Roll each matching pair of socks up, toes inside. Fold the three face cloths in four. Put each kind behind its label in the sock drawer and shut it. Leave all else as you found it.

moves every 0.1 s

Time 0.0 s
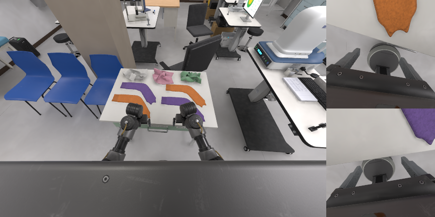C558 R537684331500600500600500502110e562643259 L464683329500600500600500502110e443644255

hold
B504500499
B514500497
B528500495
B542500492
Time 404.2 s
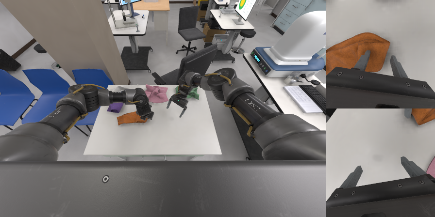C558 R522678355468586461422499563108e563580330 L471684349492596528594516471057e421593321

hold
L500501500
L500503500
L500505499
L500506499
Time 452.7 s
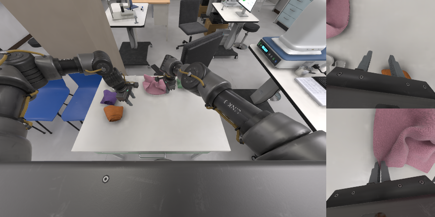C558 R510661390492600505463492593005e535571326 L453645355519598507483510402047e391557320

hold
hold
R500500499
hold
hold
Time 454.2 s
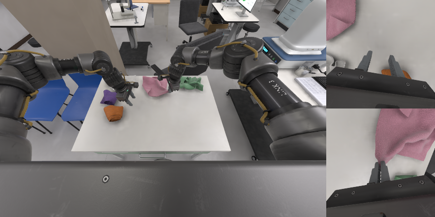C558 R514647379486598515469481593004e567556335 L453645355519598507483510402047e391557320

R506482482504503503500
R507482482504503502500
R507481482504503502500
R507482483504503502500
R508481484504503503500
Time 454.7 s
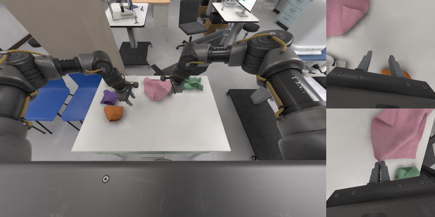C558 R517638371483596523475473593004e581550334 L453645355519598507483510402047e391557320

R509481484504503503500
R510480484504503503500
R510480484504503502500
R511480484504503502500
R511480484504503502500
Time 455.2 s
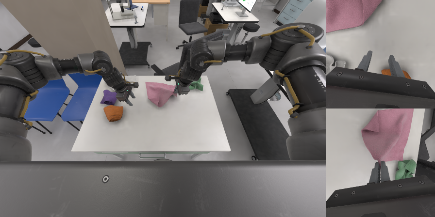C558 R523628363480593531481466592004e592545332 L453645355519598507483510402047e391557320

R513480485504503502500
R513481487504503503500
R514480488504503503500
R514480491504503502500
R514480494503503502500
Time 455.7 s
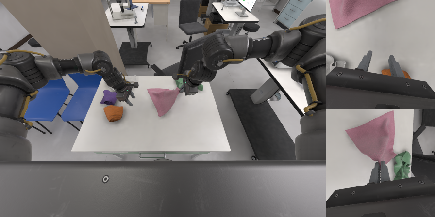C558 R529618357478590538487458590004e602539328 L453645355519598507483510402047e391557320

R513480497503503502500
R514479499504503502500
R515480500504503501500
R516479501504503501500
R517479501503503501500
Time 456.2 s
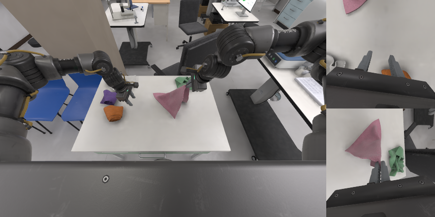C558 R537608357478587545493453588004e610534324 L453645355519598507483510402047e391557320

R518479502503503501500
R519480502504503501500
R518480502504503502500
R516483502503503502500
R512487501502502501500
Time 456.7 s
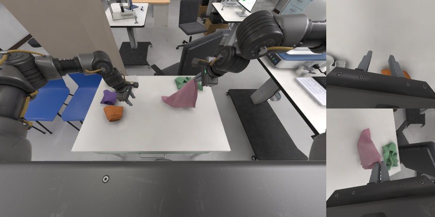C558 R544599358478584550497448586004e619529318 L453645355519598507483510402047e391557320

R507493501
hold
hold
hold
hold
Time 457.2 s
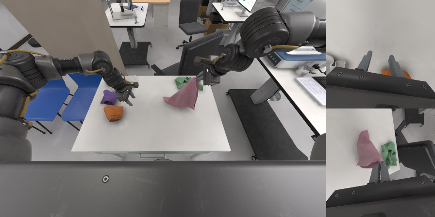C558 R546598358478583551498448585004e620528317 L453645355519598507483510402047e391557320

hold
hold
hold
hold
hold
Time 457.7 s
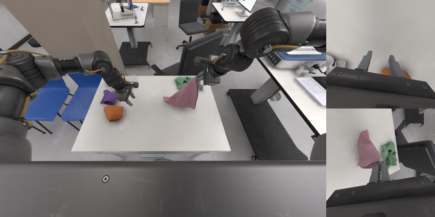C558 R546598358478583551498448585004e620528317 L453645355519598507483510402047e391557320

hold
hold
hold
hold
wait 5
R500498499 L500499500
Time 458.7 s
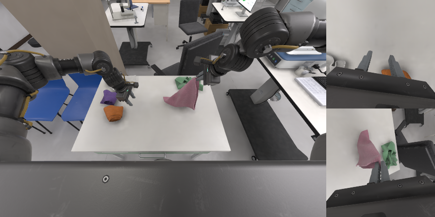C558 R546598358478583551498448585004e620528317 L453645355519598507483510402047e391557320

R500494499e499491500 L500494500e500494500
R500486500e499483500 L500486500e500486500
R500477500e499476500 L500477500e500478500
R500472499e500474499 L500472499e500474500
R500469499e500472499 L500468499e499471500
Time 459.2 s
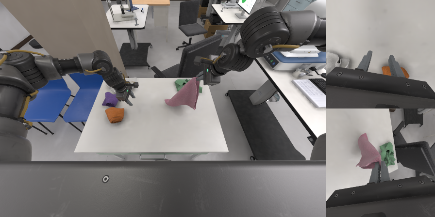C558 R546597358478583551498448585004e620527316 L453644355519598507483510402047e391557320

R500472500e500474499 L500472499e499473500
R500476500e499476500 L500476500e500477500
R500477500e499477500 L500478500e500478500
R500479500e500478501 L500479501e500478500
R500480500e500479501 L500480500e501479500
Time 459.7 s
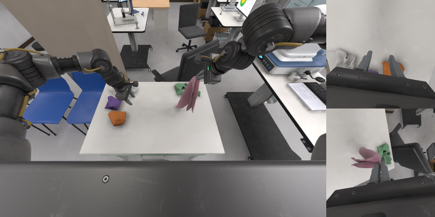C558 R546596358478583551498448585004e620526316 L453643355519598507483510402047e391556320

R500483500e500481502 L500483500e501480500
R500489500 L500490499
hold
R500500500
hold
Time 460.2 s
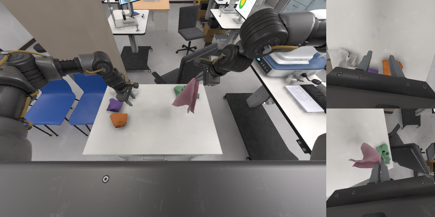C558 R546598358478583551498448585004e620528317 L453645355519598507483510402047e391558320

hold
L500499500
hold
hold
hold
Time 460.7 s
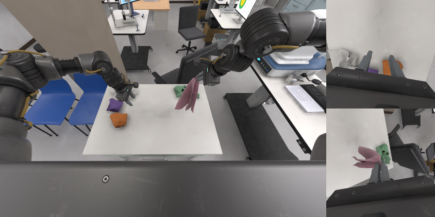C558 R546598358478583551498448585004e620528317 L453645355519598507483510402047e391558320

hold
hold
hold
hold
hold
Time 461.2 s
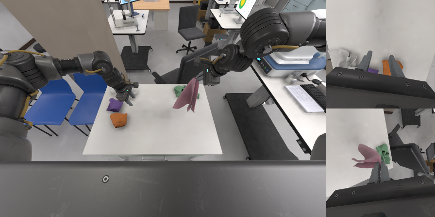C558 R546598358478583551498448585004e620528317 L453645355519598507483510402047e391558320

hold
hold
hold
hold
hold
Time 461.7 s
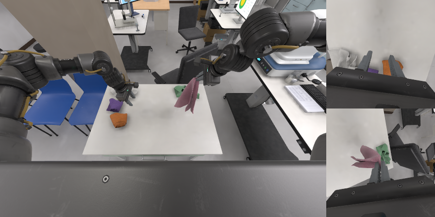C558 R546598358478583551498448585004e620528317 L453645355519598507483510402047e391558320

hold
hold
hold
hold
hold
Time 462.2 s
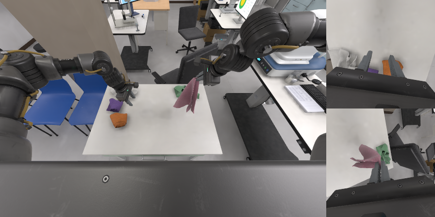C558 R546598358478583551498448585004e620528317 L453645355519598507483510402047e391558320

hold
hold
hold
hold
hold
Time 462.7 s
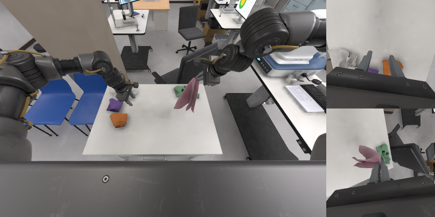C558 R546598358478583551498448585004e620528317 L453645355519598507483510402047e391558320

hold
hold
hold
hold
hold
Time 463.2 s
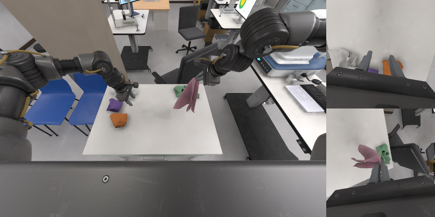C558 R546598358478583551498448585004e620528317 L453645355519598507483510402047e391558320

hold
hold
hold
hold
hold
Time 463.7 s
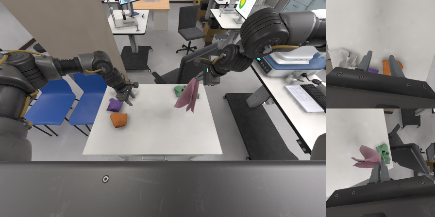C558 R546598358478583551498448585004e620528317 L453645355519598507483510402047e391558320

hold
hold
hold
hold
hold
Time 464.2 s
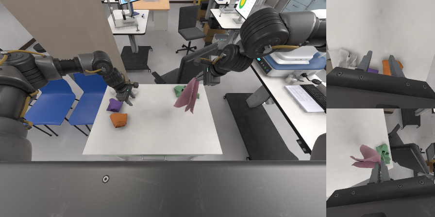C558 R546598358478583551498448585004e620528317 L453645355519598507483510402047e391558320

hold
hold
hold
hold
hold
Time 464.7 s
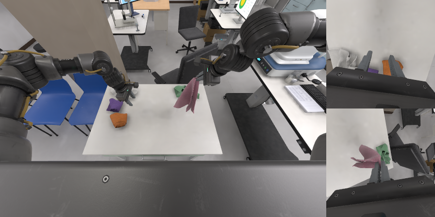C558 R546598358478583551498448585004e620528317 L453645355519598507483510402047e391558320

hold
hold
hold
hold
hold
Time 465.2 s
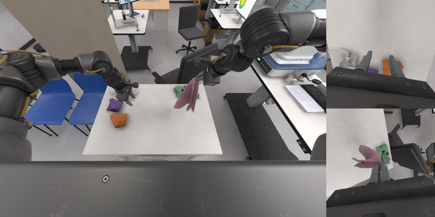C558 R546598358478583551498448585004e620528317 L453645355519598507483510402047e391558320

hold
hold
hold
hold
hold
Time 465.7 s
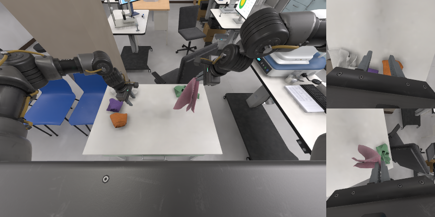C558 R546598358478583551498448585004e620528317 L453645355519598507483510402047e391558320

L506500498501497498500
L512501495503494496500
L521501492505491493500
L527501489506488490500
L531501488506487489500
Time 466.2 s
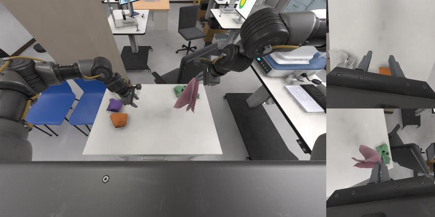C558 R546598358478583551498448585004e620528317 L462645352527595516498518402047e389562318

L532501488507486489500
L533500488507486489500
L534500487507487489497
L535500486506488488500e506519499
L536499484505488487496
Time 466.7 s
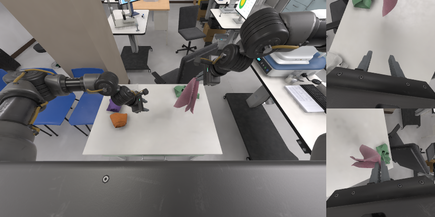C558 R546598358478583551498448585004e620528317 L479646346539586534525526407047e390571317

L537498483504488486500
L539498482505489486500
L540498482505489486500
L541498483505489486500
L541498484504488485497e518542489
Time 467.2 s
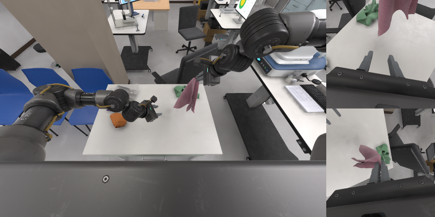C558 R546598358478583551498448585004e620528317 L499645338549572549548524416040e398587315

L540498486504489485496e516547482
L539497487504490484500e513556471
L538498489504491484500e516568457
L536498491504492483500e524572447
L536499493504492483500e534564449
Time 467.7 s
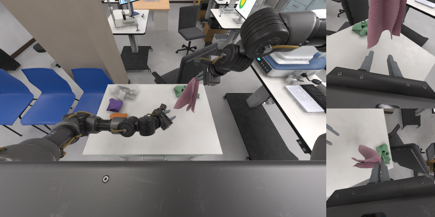C558 R546598358478583551498448585004e620528316 L516644332557557560565514425039e408615300

L534499496505491483497e540548459
L534500496505491484500
L528500498504492487500
L520500499503494490500
L511499500503497494500
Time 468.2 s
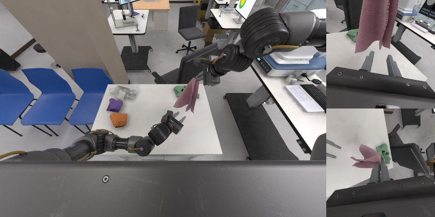C558 R546598358478583551498448585004e620528317 L531644331560539570576500435036e425631286

hold
hold
L500500500
hold
hold
hold
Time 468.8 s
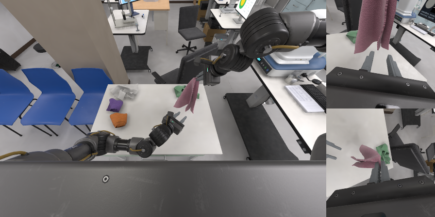C558 R546598358478583551498448585004e620528317 L532644331560537571577500436036e426632284

hold
hold
hold
hold
hold
